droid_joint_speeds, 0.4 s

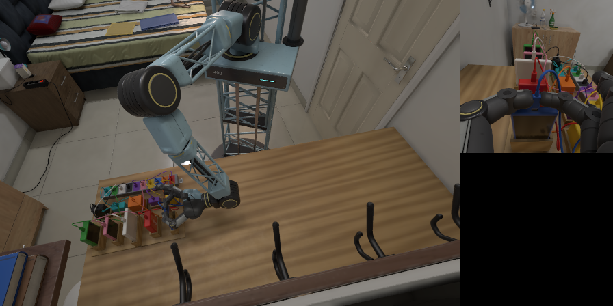R joints 12 81 25 106 59 -100 80, 690 -134 181, 42 -87 -25, -90 -43 2, 5, tips 0 -16 156, 30 95 176, 0 13 159, -30 95 176. Torso joints 727. Camera 904 253 1016, -54 -21 -81, -31 95 -4

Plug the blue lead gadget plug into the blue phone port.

[0.00, 0.01, -0.01, -0.01, -0.01, 0.00, 0.00, 1.00, 0.000, 0.000, 0.000, 0.000, 0.000, 0.000, 0.000, 0.000, 0.000, 0.000, 0.000, 0.000, 0.000]
